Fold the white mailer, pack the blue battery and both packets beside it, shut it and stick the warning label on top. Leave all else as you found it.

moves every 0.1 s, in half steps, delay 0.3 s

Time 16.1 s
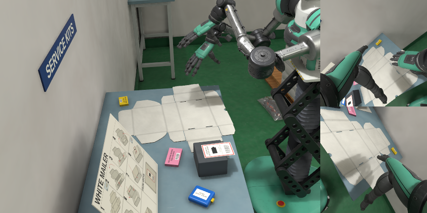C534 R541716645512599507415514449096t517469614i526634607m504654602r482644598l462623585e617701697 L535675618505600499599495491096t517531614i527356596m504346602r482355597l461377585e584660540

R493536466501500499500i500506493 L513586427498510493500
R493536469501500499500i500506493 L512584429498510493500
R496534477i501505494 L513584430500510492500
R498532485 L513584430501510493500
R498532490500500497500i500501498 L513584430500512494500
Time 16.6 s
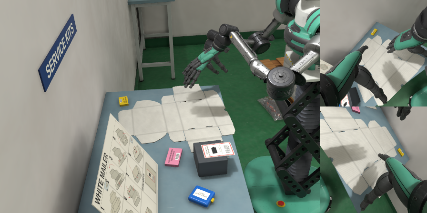C534 R539726636515598509416518449096t517469614i526641600m504654602r482644598l462623585e615702691 L539698599510599496597489481096t517531614i527357597m504346602r482355597l461377585e598669521

R497530492 L513584433500510494500
R498528493i500498501 L511582442500508494500
R500528497i500499501 L510578452498506496500
R501526501 L507570466498506496500
R501522501 L505564480
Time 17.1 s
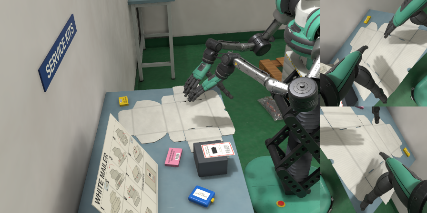C534 R538735632517598510416519449096t517469614i527644596m504654602r482644598l462623585e616703688 L542721581516599495594483471096t517531614i527357597m504346602r482355597l461377585e612671509

R500518500 L503554491
R500518500 L501546499
R500516500 L500540500
R500514500 L500532500
R500508500 L500518500
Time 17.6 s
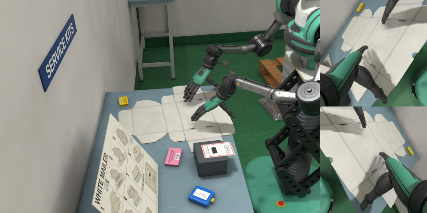C534 R538741632517598509416519449096t517469614i527643597m504654602r482644598l462623585e617704688 L544738574519598494593480468096t517531614i527357597m504346602r482355597l461377585e616674508

Lm500501501
Lm500504504
L500504500m500506506
Lm500508508
Lm500508509
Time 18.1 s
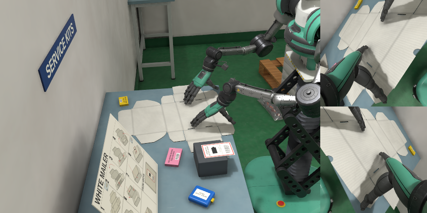C534 R538743632517598509416519449096t517469614i527643597m504654602r482644598l462623585e618704688 L544743574517598494593482468096t517531614i527357597m504345600r482355597l461377585e616676509

R500506500 L503506500m500509510
R500518500 L504510498m501507508
R506520500 L510512498m501507508
R517512499500502500500m500499501 L517512497497502494500m502507508
R535508500501504499500 L532510497498504493500
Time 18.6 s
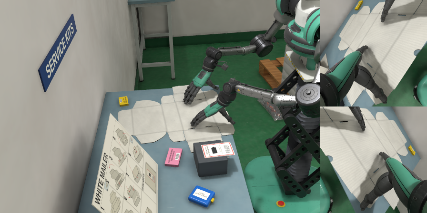C534 R538744632517598509416519449096t517469614i527643597m504654602r482644598l462623585e618704688 L543743575516599494593483468096t517531614i527357597m504347602r482355597l461377585e617676509

R557506501501506499500m502496504 L550508500498506493500m503511511
R574504514503508497500m503494506 L563508512498508493500m504513513
R586502534501508496500m503491510 L572506531498510493500e511496494
R587504551501508496500m503487514 L573508548498510493500m505514513
R580504561501508496500m501489512 L567508560498510493500m506514513
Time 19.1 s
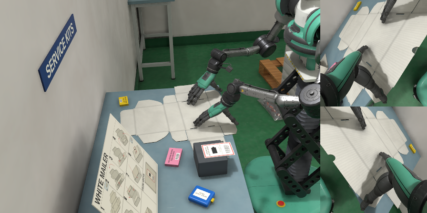C534 R545746632515599508414517451096t517469614i527643597m503657597r482644598l461623585e625707691 L548744574515599494593484466096t517531614i527357597m504344599r482355597l461377585e620675507

R567506557501506496500m499490511 L559510557498508490500m507513511
R550508546503504494500m496491510 L544510546498508490500m508510510
R529508530503504494500m494492509 L528510529m508508508
R513508515m493492508 L516512512m507505505
Lm505503504
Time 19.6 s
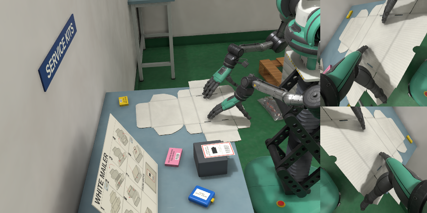C534 R566746645514599506411516458096t517469614i527643597m506653603r482644598l461623585e646706706 L565743587513599493590485459096t517531614i527357597m504349604r482355597l461377585e622678507

Rm497493507 Lm502502503
Rm500495505 L504508501m499503503
R502508504m503497503 Lm496500500
Rm506498501 Lm495496493
R506508500503504494500m507497502 L501508499497504492500m495494492
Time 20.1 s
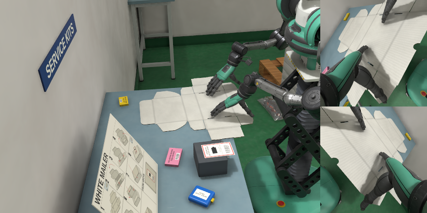C534 R569746647514599506410516459096t517469614i527643597m501653603r482645597l461623585e648705707 L567744589514599493590485458096t517531614i527357597m507346601r482355597l461377585e622678508

R515510495503508494500m508496504 L500504494497508492500m496495492
R522508491501510493500m506494507 L497500492497510494500m499495492
R525506491500510494500m504492510 L498500490498512496500m503495492
R524506492501508496500m501492510 L500500492500510497500m506495492r500501502
Rm497491511 L500500497m505501501r501503504
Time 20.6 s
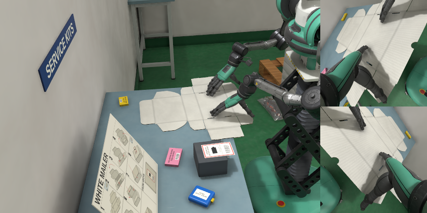C534 R570746647515599506409517463096t517469614i527643597m507657597r482645597l461623585e650706706 L568744589515598492587482454096t517531614i527357597m501341595r482355597l461377585e622678508

Rm494488513 Li500500501m501506510r501504506
Rm492485515 Lm499509512r501503504
Rm491485515 Lm498507509
R502494504m492484515 L500490503t498476510i496535525m498552529r505542522l509517516
R496472510500498494500 L499466510499498499500t498471510i494550528m499562528r504548522l511527522
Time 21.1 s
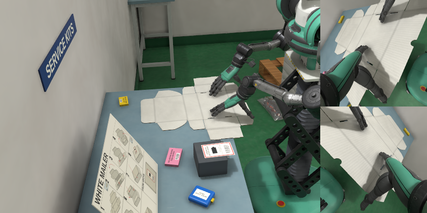C534 R573746646515599505407516467096t517469614i527643597m506656599r482645597l461623585e653706706 L568744588515598491585482450096t517531614i527356596m506340593r482356598l461377585e622676507

R481456521499494499500m498487511 L494456527500494500500t498474508i495546522m499556521
R463452531496488504500m504500500 L488466546503490500500t500484502i498529506r501517502
R448454542493482510500m506510491 L477468569506486505500t500491500i500510501m500510500r500511500l501506503
R434464551491476513500m505512489 L472478586507484510500t500495499i500505500m500510500r500510500l500508503e455538560
R424470561488472516500m503509492 L471488596509484511500t500495499i500503500m500505500r500505500l500504502
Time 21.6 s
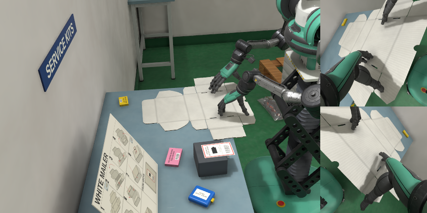C534 R571740648514599505408515463096t517469614i527643597m498640614r482645597l461623585e649704709 L566737592514599492586484452085t515504624i521405625m504402625r487403622l472402606e619678509

R417474565488470519500m501504496 L471494596509482511500t500498499m500505500r500503500l500504501
R416474567488470519500 L475502586509484511500t500496500m500503500l500503501
R415476565485470519500e464478521 L480512569507488510500t500494500i500505500
R413480564484470520500e459486509 L485520549505490507500t500498500i500501500
R413486561482470522500e450490498 L491528530503494506500
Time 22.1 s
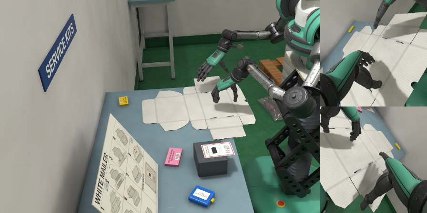C534 R551731663500600497419499441096t517469614i527643597m504653603r482645597l461623585e641697719 L559733616506600501593495464066t515494624i521414625m504412625r487413621l472410609e609689528

R412492560480470522500e439492484 L496534516i500498500
R409500557475470521500e420492469 L499536504
R415504547477472519500 L500532500
R431508537479476516500 L501524499
R440510532482480513500 L504528496
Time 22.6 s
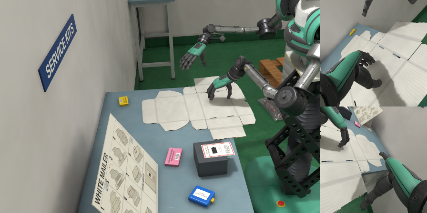C534 R526727679485596478441474424096t517469614i527643597m504653602r482645597l461623585e625694717 L555740626501600505595500470062t515491624i521415625m504414625r487414621l472412609e609693535

R449510529485484510500 L504534496
R468508517492492506500 Lm500498502
R487506505499498501500
Lt501498501
R499504501 L507534495m501496503
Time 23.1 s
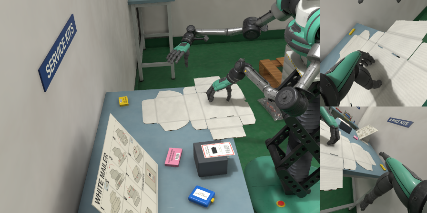C534 R510728686480589458460454421096t517469614i527643597m504653602r482645597l461623585e606687709 L555742626500600505595501470062t515493624i521415625m504416624r487414621l472412609e609694536

L507534495500500500500m501496503
R493506496 L508534494499500513500t501498501m501496503
R488506492 L510532495500500527500m501495502
R487506491 L511532494500500533500m501494502e532514486
R488506492 L510532495501500534500t501497501e532514486
